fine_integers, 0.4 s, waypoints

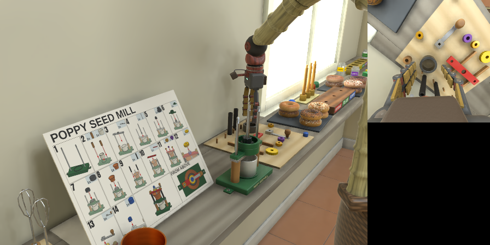R 637 337 76, 0 0 -100, -98 -17 0, 73. Base. Camera -708 540 564, 93 5 -36, 5 -100 -1
63706,33743,7587,-24029,20172,-12,7339,0,0,0

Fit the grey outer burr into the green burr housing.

63836,33746,5118,-24062,20200,-56,7339,8,-7,0
